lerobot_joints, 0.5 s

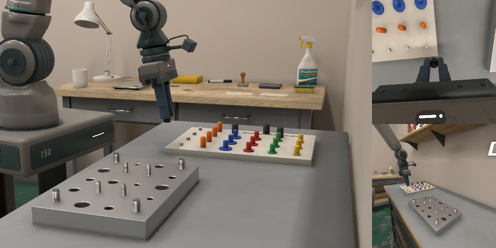R joints -17 8 -3 138 0 24 6, 408 84 99, 17 3 -98, 15 -99 -1, 16. Torso joints 514. Camera 941 -878 315, -44 87 -22, 89 45 0
{"j1.pos": -16.9, "j2.pos": 7.7, "j3.pos": -3.2, "j4.pos": 137.7, "j5.pos": -0.2, "j6.pos": 24.4, "j7.pos": 5.5, "grip.pos": 15, "t1.pos": 513.9}

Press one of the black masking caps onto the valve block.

{"j1.pos": 2.2, "j2.pos": 6.5, "j3.pos": -8.0, "j4.pos": 139.5, "j5.pos": 10.0, "j6.pos": 24.6, "j7.pos": -27.2, "grip.pos": 0, "t1.pos": 513.9}
